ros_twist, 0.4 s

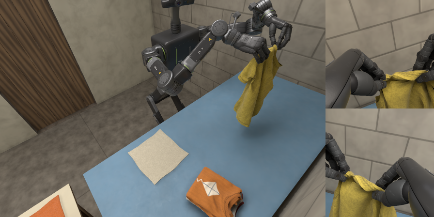R 563 12 1316, 38 52 -76, 91 -6 41, 0, tips 14 36 126, 20 50 125, 4 50 125, -13 47 122, -28 49 109. L 568 98 1327, 37 -48 -80, -91 0 -42, 0, tips 14 -41 125, 21 -51 126, 4 -50 125, -12 -47 122, -28 -48 109. Base. Camera 873 -732 1712, -61 39 -69, 61 79 -9

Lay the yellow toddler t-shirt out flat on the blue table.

right_twist: {linear: {x: -0.001, y: -0.003, z: 0.010}, angular: {x: -0.11, y: -0.01, z: 0.08}}
right_gripper: {position: 0.000}
right_thumb: {thumb_x: 0.000, thumb_y: 0.000, thumb_z: 0.000}
right_index: {index_x: 0.000, index_y: 0.000, index_z: 0.000}
right_middle: {middle_x: 0.000, middle_y: 0.000, middle_z: 0.000}
right_ring: {ring_x: 0.000, ring_y: 0.000, ring_z: 0.000}
right_little: {little_x: 0.000, little_y: 0.000, little_z: 0.000}
left_twist: {linear: {x: -0.001, y: -0.001, z: -0.001}, angular: {x: -0.05, y: -0.01, z: -0.01}}
left_gripper: {position: 0.000}
left_thumb: {thumb_x: 0.000, thumb_y: 0.000, thumb_z: 0.000}
left_index: {index_x: 0.000, index_y: 0.000, index_z: 0.000}
left_middle: {middle_x: 0.000, middle_y: 0.000, middle_z: 0.000}
left_ring: {ring_x: 0.000, ring_y: 0.000, ring_z: 0.000}
left_little: {little_x: 0.000, little_y: 0.000, little_z: 0.000}
cmd_vel: {linear: {x: 0.000, y: 0.000}, angular: {z: 0.000}}
